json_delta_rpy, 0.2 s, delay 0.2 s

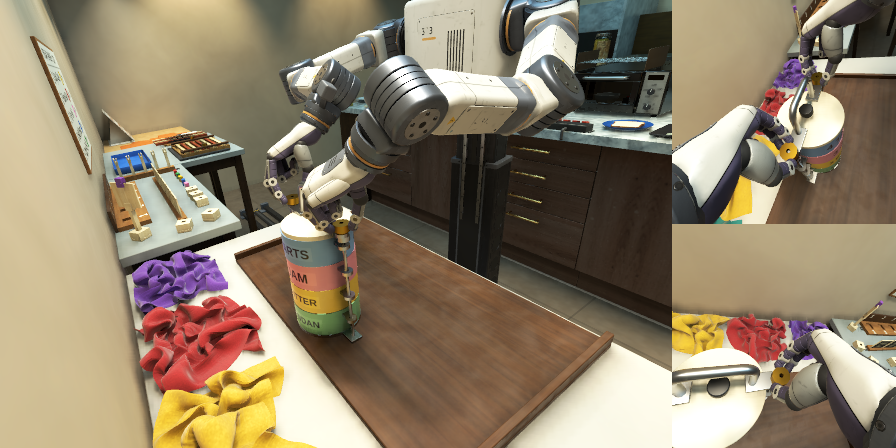R 665 15 249, 18 20 -96, 76 -65 1, 20, tips 15 29 124, 24 63 126, 6 64 126, -10 42 57, -21 40 52. L 694 180 250, -23 -16 -96, -55 84 -1, 19, tips 14 -29 124, 24 -64 126, 6 -63 125, -10 -41 57, -22 -41 52. Base. Camera 1019 556 488, -58 -69 -43, -73 68 -10

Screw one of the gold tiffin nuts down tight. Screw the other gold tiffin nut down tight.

{"right": {"position": {"x": 0.4, "y": 0.5, "z": 0.1}, "rotation": {"roll": 0.0, "pitch": 0.0, "yaw": 12.3}, "grip": 0.28, "thumb": {"thumb_x": 0.1, "thumb_y": -3.6, "thumb_z": 0.2}, "index": {"index_x": 0.4, "index_y": 3.8, "index_z": 0.0}, "middle": {"middle_x": 0.1, "middle_y": 3.7, "middle_z": 0.2}, "ring": {"ring_x": 0.0, "ring_y": 0.0, "ring_z": 0.9}}, "left": {"position": {"x": -1.4, "y": 0.6, "z": -0.7}, "rotation": {"roll": 0.4, "pitch": 0.3, "yaw": 14.9}, "grip": 0.27, "thumb": {"thumb_x": -1.1, "thumb_y": 4.6, "thumb_z": 0.2}, "index": {"index_x": -0.3, "index_y": -4.5, "index_z": 0.1}, "middle": {"middle_x": 0.0, "middle_y": -5.3, "middle_z": 0.5}}}
